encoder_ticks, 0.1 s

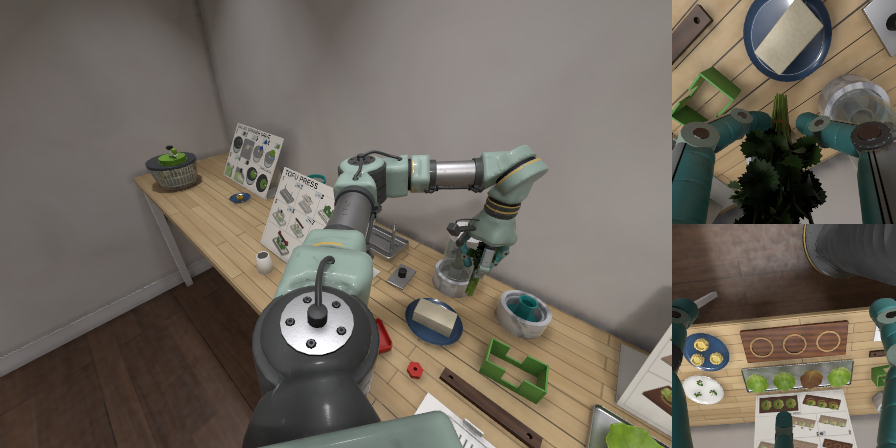R joints -29 134 58 109 -86 116 104, 373 -256 1302, 0 0 -100, 0 100 0, 142, tips 0 -82 147, 71 41 147, -71 41 147. L joints 87 74 -80 96 -131 120 99, 441 483 1061, -1 -1 -100, -48 88 0, 25, tips 0 20 145, 18 -10 145, -18 -10 145. Torso joints 443. Base. Head 80 34. Camera 40 89 1497, 14 81 -57, 99 -17 0
1723,3570,2713,3289,1065,3364,3233,142,0,-82,147,71,41,147,-71,41,147,3035,2886,1140,3136,561,3415,3179,25,0,20,145,18,-10,145,-18,-10,145,443,0,0,2048,2960,2438

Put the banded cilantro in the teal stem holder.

1725,3571,2713,3287,1065,3367,3231,142,0,-82,147,71,41,147,-71,41,147,3055,2745,1117,2932,536,3400,3122,10,0,17,145,15,-8,144,-15,-8,144,442,0,0,2048,2959,2439
